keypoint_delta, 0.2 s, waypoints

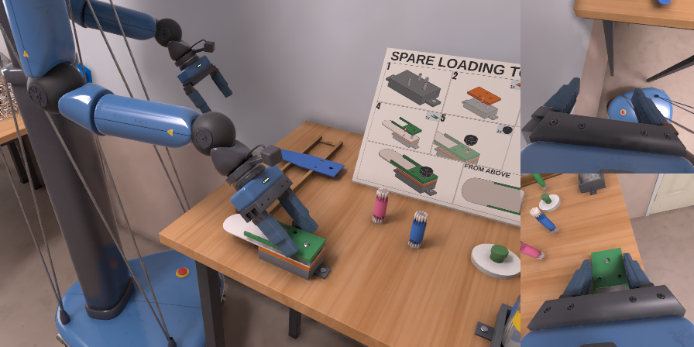R 58 458 532, 63 65 -42, -55 0 -83, 57. L -130 453 1113, 55 82 -16, -51 18 -84, 94. Base. Camera 1367, -1 53 85, 100 1 0

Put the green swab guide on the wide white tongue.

R500506500491501488507501513 L500500499 B500500500
